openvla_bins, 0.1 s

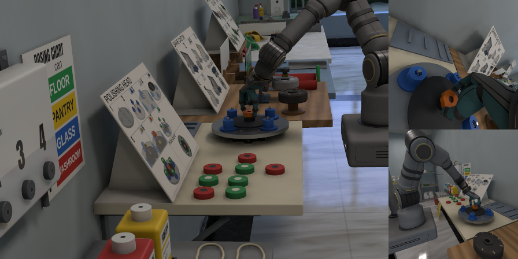R 170 -54 2002, 6 96 28, -53 -20 82, 20, tips 10 17 104, 14 62 105, 5 36 60. Base. Camera 581, -6 -96 -27

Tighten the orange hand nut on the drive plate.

128 128 128 129 139 131 12 129 129 128 129 126 127 128 128 127 128 128 128
